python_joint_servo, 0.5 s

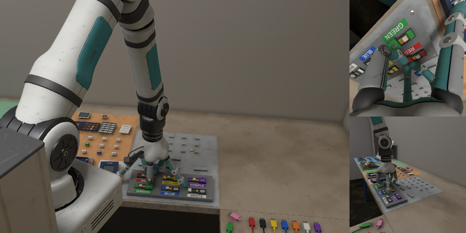R joints 1 40 123 1 16 -25, 473 -7 17, 0 0 -100, 92 38 1, 8, tips 0 -12 131, 108 -35 134, 8 10 131, -7 9 131, -104 -34 137. Torso joints 736. Base. Camera -356 -451 822, 77 35 -53, 44 -90 4
arm.servo_j([0.022, 0.705, 2.145, 0.016, 0.288, -0.430])
arm.gripper.move(0.008)
arm.move_thumb(0.000, -0.012, 0.131)
arm.move_index(0.108, -0.035, 0.134)
arm.move_middle(0.008, 0.010, 0.131)
arm.move_ring(-0.007, 0.009, 0.131)
arm.move_little(-0.104, -0.034, 0.137)
torso.move(0.736)
base.move(0.000, 0.000, 0.000)

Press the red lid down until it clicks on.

arm.servo_j([0.021, 0.720, 2.141, 0.008, 0.279, -0.422])
arm.gripper.move(0.009)
arm.move_thumb(0.000, -0.013, 0.132)
arm.move_index(0.109, -0.035, 0.132)
arm.move_middle(0.008, 0.010, 0.132)
arm.move_ring(-0.007, 0.010, 0.132)
arm.move_little(-0.109, -0.036, 0.132)
